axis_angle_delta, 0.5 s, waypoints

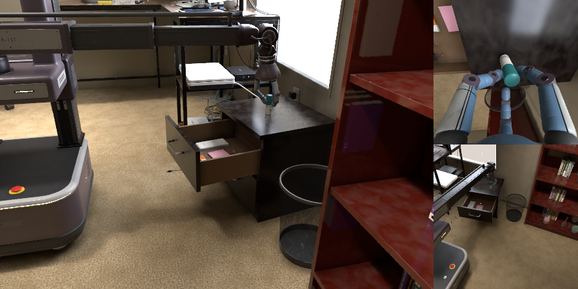R 148 970 263, -4 13 -99, 34 93 11, 34, tips 0 -13 146, 23 16 150, -29 17 147. Camera 1337 480 675, -88 21 -43, 23 97 1

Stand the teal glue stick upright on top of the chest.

position: 0.0 0.0 -1.1; gripper: 1.9; thumb: 0.0 0.5 -0.2; index: -0.5 -0.5 -0.2; middle: 0.0 0.0 0.0
